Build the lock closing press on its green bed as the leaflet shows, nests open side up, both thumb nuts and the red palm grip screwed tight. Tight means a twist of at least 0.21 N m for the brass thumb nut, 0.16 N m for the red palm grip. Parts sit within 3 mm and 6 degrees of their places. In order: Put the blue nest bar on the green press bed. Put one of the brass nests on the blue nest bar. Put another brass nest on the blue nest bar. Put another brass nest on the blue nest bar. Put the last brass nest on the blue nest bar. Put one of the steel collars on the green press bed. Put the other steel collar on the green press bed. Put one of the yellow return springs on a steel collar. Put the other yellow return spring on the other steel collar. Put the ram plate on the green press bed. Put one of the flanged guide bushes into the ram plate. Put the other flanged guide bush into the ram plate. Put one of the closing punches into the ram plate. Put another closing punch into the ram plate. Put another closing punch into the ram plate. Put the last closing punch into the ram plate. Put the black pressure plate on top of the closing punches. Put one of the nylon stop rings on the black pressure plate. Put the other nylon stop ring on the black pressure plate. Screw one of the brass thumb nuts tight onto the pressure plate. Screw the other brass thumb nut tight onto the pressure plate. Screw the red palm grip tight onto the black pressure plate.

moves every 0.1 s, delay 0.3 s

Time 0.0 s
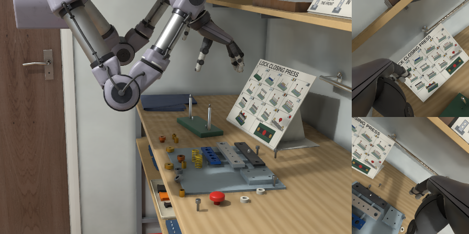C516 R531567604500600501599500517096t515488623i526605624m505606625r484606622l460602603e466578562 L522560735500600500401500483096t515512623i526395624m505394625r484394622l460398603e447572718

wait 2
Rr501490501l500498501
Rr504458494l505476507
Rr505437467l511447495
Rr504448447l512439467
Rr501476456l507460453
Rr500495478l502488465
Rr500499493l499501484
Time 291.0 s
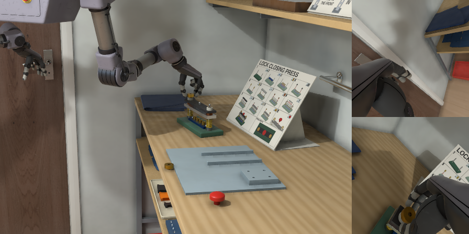C516 R515621754500600499585500553033t515523624i523571625m505571625r488541559l473538554e445586680 L344610783500600500453500412096t515512623i526395624m505394625r484394622l460398603e279568700

R500500499500446502500
R501500499500444502500r500500501
R501500500500445502500
R501499500500445502500
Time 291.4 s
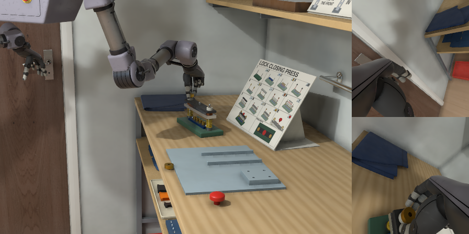C516 R515621754501600499520501598033t515523624i523571625m505571625r489540565l473538559e460586668 L344610783500600500453500412096t515512623i526395624m505394625r484394622l460398603e279568700

R501499500500446502500t500501500i500498500m500498500
R501499500500445503500t500504500i500495500m500495500
R501499500499449502500m500495500
R500498500499465502500t500504500i500495500m500495500
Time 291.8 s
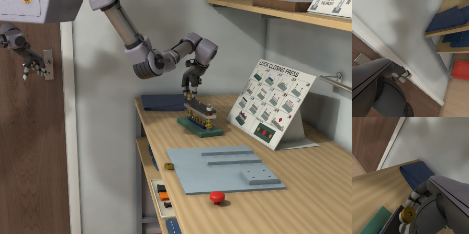C516 R516622754502600499443502582033t515523624i523571625m505571625r489540566l473538559e476577673 L344610783500600500453500412096t515512623i526395624m505394625r484394622l460398603e279568700

R499498499499485501500t500504501i500499500m500499500
R499499498499498501500t500501499i500498499m500499499
R500500499499507500500t501508498i500494498m500496498r500500499l500500499
R500501500499526500500t502514496i499491498m500492497r500500497l500500497
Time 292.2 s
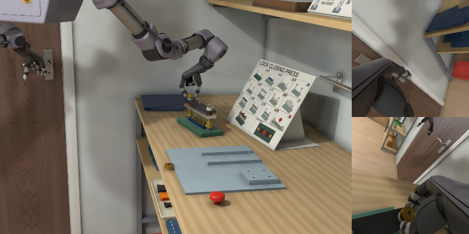C516 R516621754500600501407500536025t515526624i522568626m505566626r489540566l473538559e483565693 L344610783500600500453500412096t515512623i526395624m505394625r484394622l460398603e279569699

R500501499500545500500t502516496i499491498m500491497
R500500499500553500500i499491498r500500497
R499500499500556500500r500500497l500500498
R499500500501557500500l500500498
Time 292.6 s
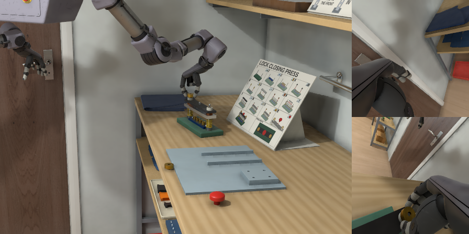C516 R516621754501600499418501557023t515528624i522566625m505565625r489540564l473538557e482568689 L344610783500600500453500412096t515512623i526395624m505394625r484394622l460398603e279568700

R499501500501557499500r500500497l500500498
R499500500500557499500r500501497l500501498
R499500501500557499500
R499500501500556499500r500501498l500501498
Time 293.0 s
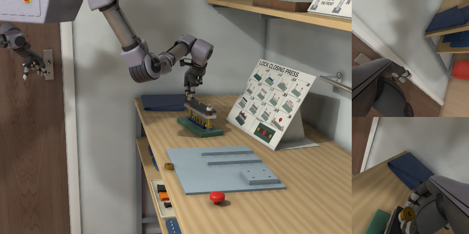C516 R516621754500600499485501599022t514528624i522566625m505565625r489540561l473538555e473580670 L344610783500600500453500412096t515512623i526395624m505394625r484394622l460398603e279568700

R499500501500557499500
R500500501500557499500t503516495r500501498l500501498
R500500501499557498500
R500500501499557499500
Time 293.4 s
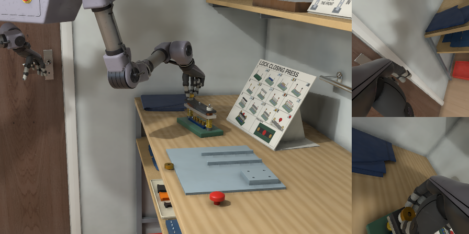C516 R515621754499600500562501578022t514528624i522566625m505565625r488541557l473539553e455587670 L344610783500600500453500412096t515512623i526395624m505394625r484394622l460398603e279569700

R500500502499557499500
R500500502499556499500
R500499501499557499500
R500499501499557499500
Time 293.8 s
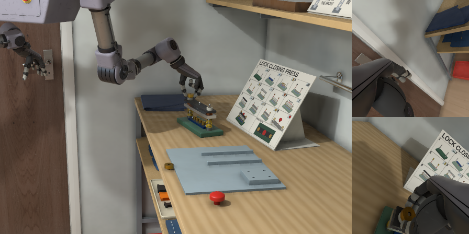C516 R516621754499600501600501508022t515528624i522566625m505565625r488542556l472540551e444585684 L344610783500600500453500412096t515512623i526395624m505394625r484394622l460398603e279569699

R501499501498552500500
R501498501498534500500
R500498500499513500500
hold
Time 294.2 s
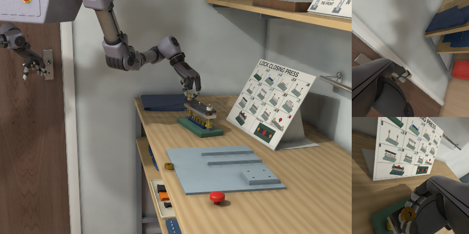C516 R516622755500600501574500432022t514528624i522566625m505565625r488542556l472540551e449575702 L344610783500600500453500412096t515512623i526395624m505394625r484394622l460398603e279569699

hold
R500499501500499500500t503512497i499493498m500494498r500501500
R500499501500498500500t501504499i500498499m500498499r500501500
R500499501500495500500t500499500i500501500m500501500r500499500
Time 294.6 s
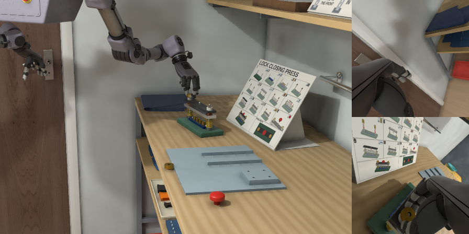C516 R516621754500600500559500419022t514528624i522566625m505565625r488542556l472540551e454569708 L344610783500600500453500412096t515512623i526395624m505394625r484394622l460398603e279568700

R500499501500490500500r500499500
R500500501500473501500t500499500i500501500m500501500
R500501500500456501500t500499500
R499501499500447500500t500497500i500503500m500502500
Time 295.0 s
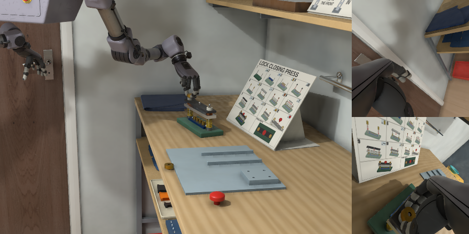C516 R516621755500600500563500422025t514527624i522568625m505567625r488542556l472540551e453570708 L344610783500600500453500412096t515512623i526395624m505394625r484394622l460398603e279568700

R499501499500445500500t500496500i500503500m500503499
R500500499501446500500t500497500
R500500499501445500500r500500501l500500501
R500501499501446500500t501500500r500499505l500499504
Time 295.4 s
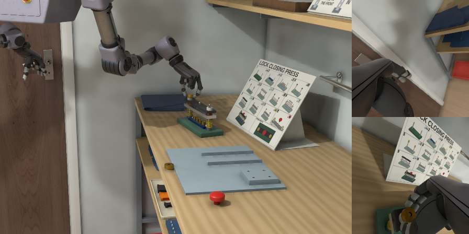C516 R515621755499600499597500475029t514525624i522569625m505569626r488542556l472540551e446579696 L344610783500600500453500412096t515512623i526395624m505394625r484394622l460398603e279568700

R500501499501445501500t501500500r500499506
R501500499501446501500m500500501r500499505l500499505
R500500499501445501500r500499505l500499504
R500500499501445501500r500499504l500499504
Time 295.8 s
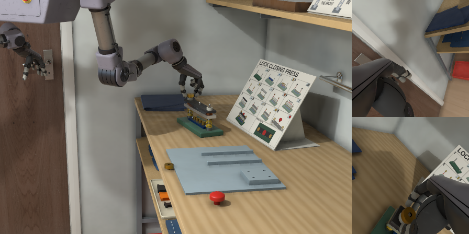C516 R515622755500600499585500553033t514523624i523571625m505571625r488541559l473539553e445586680 L344610783500600500453500412096t515512623i526395624m505394625r484394622l460398603e279568700

R500500499500444502500
R501500499500444502500r500500502
R501499500500445502500
R501499500500446502500
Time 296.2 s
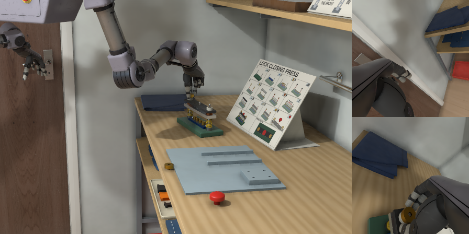C516 R515622754502600499521501598033t515523624i523571625m505571626r489540565l473538559e460586668 L344610783500600500453500412096t515512623i526395624m505394625r484394622l460398603e279568700

R501499500500446503500i500498500m500498500
R502499500500446503500t500504501i500495500m500494500
R501499500499448502500
R499498500499466501500t500504500i500495500m500494500
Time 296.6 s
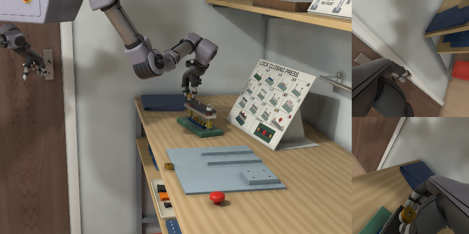C516 R516622754502600500444501583033t515523624i523571625m505571626r489540566l473538559e477577674 L344610783500600500453500412096t515512623i526395624m505394625r484394622l460398603e279568700

R499498499499484501500t500506500i500500499m500499500
Rt501507498i500496499m500497498
R500500499t502520494i499490497m500491496r500500498l500500498
Rt504530488i499482495m500483493r500500497
